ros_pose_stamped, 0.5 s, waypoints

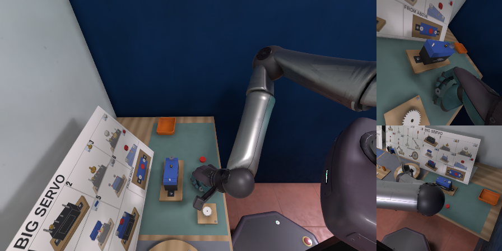R 413 126 14, 1 0 -100, 96 -30 1, 21, tips 14 30 123, 24 66 125, 6 67 125, -10 42 59, -22 41 54. Base. Camera 257 384 616, 46 -57 -69, -79 -61 -3
pose: {position: {x: 0.4134, y: 0.1264, z: 0.0141}, orientation: {x: 0.805, y: 0.594, z: 0.004, w: 0.003}}
gripper: {position: 0.0213}
thumb: {thumb_x: 0.0141, thumb_y: 0.0298, thumb_z: 0.1234}
index: {index_x: 0.0240, index_y: 0.0657, index_z: 0.1249}
middle: {middle_x: 0.0056, middle_y: 0.0665, middle_z: 0.1250}
ring: {ring_x: -0.0103, ring_y: 0.0424, ring_z: 0.0589}
little: {little_x: -0.0218, little_y: 0.0405, little_z: 0.0537}
base: {forward: 0.0000, left: 0.0000, turn_left: 0.000}

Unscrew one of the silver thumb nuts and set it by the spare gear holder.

pose: {position: {x: 0.4129, y: 0.1260, z: 0.0204}, orientation: {x: 0.809, y: 0.588, z: 0.003, w: 0.003}}
gripper: {position: 0.0312}
thumb: {thumb_x: 0.0151, thumb_y: 0.0222, thumb_z: 0.1244}
index: {index_x: 0.0239, index_y: 0.0672, index_z: 0.1249}
middle: {middle_x: 0.0064, middle_y: 0.0679, middle_z: 0.1251}
ring: {ring_x: -0.0102, ring_y: 0.0398, ring_z: 0.0641}
little: {little_x: -0.0213, little_y: 0.0393, little_z: 0.0593}
base: {forward: -0.0001, left: 0.0000, turn_left: 0.000}
